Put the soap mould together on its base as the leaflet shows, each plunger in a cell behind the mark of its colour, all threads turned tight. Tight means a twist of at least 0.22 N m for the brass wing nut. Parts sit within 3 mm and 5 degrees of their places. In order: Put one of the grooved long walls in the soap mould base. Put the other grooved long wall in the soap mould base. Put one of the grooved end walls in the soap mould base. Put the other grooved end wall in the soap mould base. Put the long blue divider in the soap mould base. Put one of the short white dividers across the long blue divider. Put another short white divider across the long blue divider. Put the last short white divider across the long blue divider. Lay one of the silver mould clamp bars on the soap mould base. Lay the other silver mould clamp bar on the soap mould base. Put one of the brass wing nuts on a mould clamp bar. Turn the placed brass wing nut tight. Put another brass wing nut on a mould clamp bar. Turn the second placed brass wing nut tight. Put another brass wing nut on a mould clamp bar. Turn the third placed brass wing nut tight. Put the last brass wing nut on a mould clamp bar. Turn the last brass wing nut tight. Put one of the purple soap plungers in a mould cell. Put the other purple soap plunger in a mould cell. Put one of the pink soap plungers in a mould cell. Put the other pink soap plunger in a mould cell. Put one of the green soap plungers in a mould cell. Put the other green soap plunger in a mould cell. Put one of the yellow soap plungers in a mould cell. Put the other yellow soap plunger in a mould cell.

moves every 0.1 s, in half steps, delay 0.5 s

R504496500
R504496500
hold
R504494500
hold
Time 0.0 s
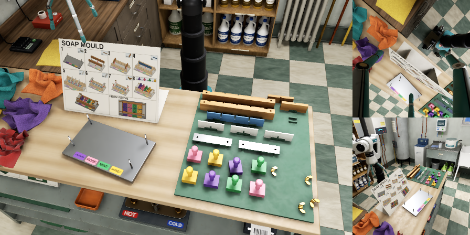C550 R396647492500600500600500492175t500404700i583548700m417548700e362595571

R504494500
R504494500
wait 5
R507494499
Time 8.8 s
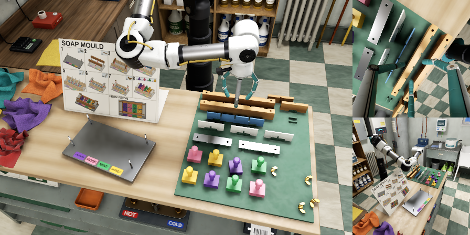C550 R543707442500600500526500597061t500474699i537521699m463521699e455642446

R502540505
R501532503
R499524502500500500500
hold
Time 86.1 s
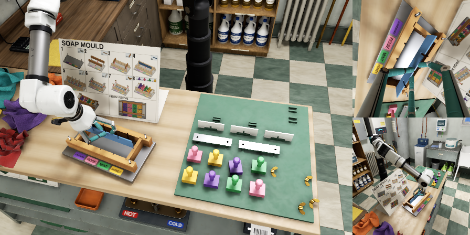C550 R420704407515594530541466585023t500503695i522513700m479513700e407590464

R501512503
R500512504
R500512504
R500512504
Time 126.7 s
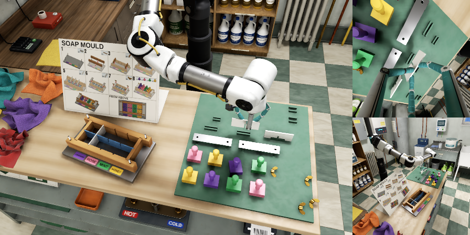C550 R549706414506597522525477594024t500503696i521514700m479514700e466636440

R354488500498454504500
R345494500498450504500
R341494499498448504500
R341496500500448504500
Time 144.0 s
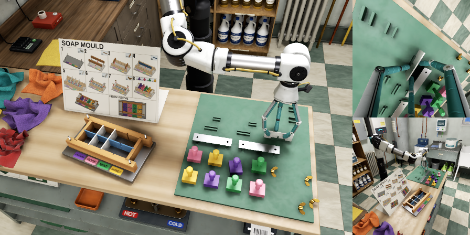C550 R575717410494597478475477406031t500492698i526515700m476514700e491638440

Rt500513494i497493498m502494498
Rt500513493i497490497m503490498
Ri496487497m503487498
Rt500513494i495486497m504486498
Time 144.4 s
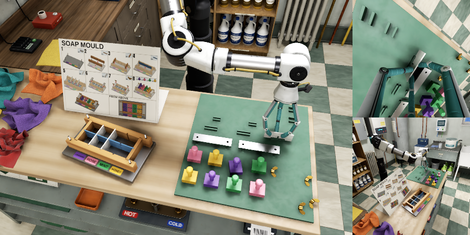C550 R575717410494597478475477406023t500501696i522515700m478514700e491638440

hold
hold
R501490503
R501482503
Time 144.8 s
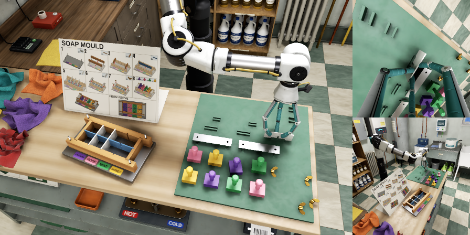C550 R575717410494597478475477406025t500504695i522515699m478515699e491638440

R501466503
R499452502
R499434502e495482491
R497422503
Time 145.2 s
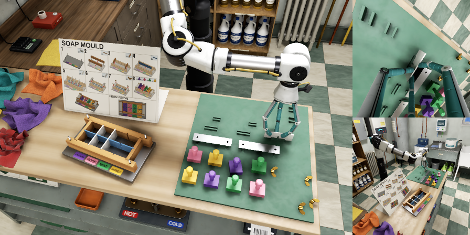C550 R575717410494597478475477406023t500503695i521514699m479514700e491638440

R492418503501504498500
R480420502503508499500
R456430501503516499500
R431444498504526500500
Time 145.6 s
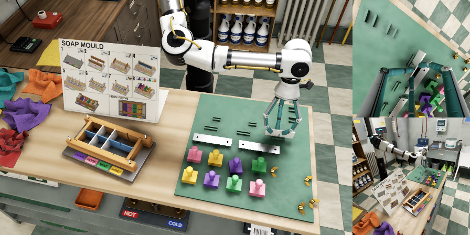C550 R575712410494597478475477406023t500503695i521514699m479514700e491636440

R399464497504536500500
R371478496507546499500
R352488494507554499500
R342492492506558501500
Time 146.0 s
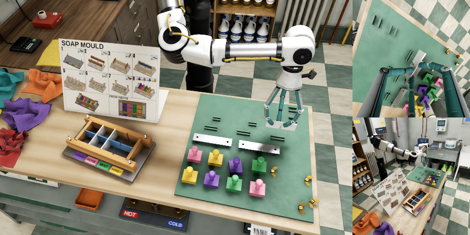C550 R573700410495598479473478406023t500503695i521514699m479514700e489633438

R339496493506560501500
R339498493506560502500
R339498493506560502500
R339496493505560504500
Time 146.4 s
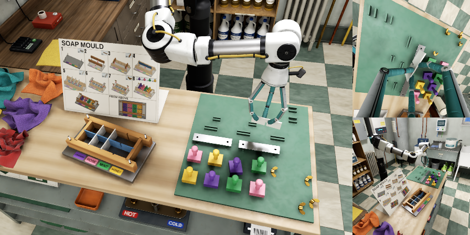C550 R557694409492598483454481413023t500503695i521514699m479514700e478630436

R337496494502560505500
R337496494502562505500
R337496494501560507500
R337496493501560507500
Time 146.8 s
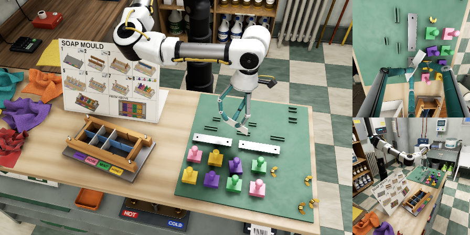C550 R531694408487599489429483432023t500503695i521514699m479514700e457627439

R337496493500560509500
R337498493500560511500
R337496493500560511500
R337496493499560513500
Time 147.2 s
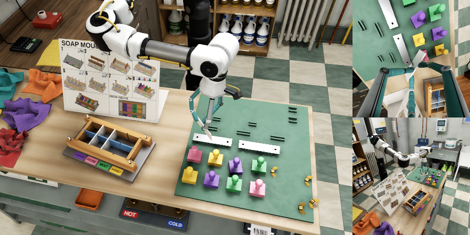C550 R505694407483598496411483459023t500503695i521514699m479514700e438621444

R339496493497560512500
R341500494496558514500
R354506495496552514500
R373514495497546512500
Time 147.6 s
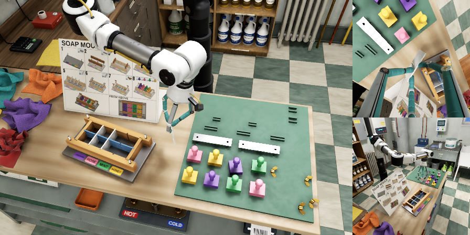C550 R479694406478598503403478490023t500503695i521514699m479514700e422610451

R403524497498534510500
R431530498497524507500
R460532502498514506500
R480528502
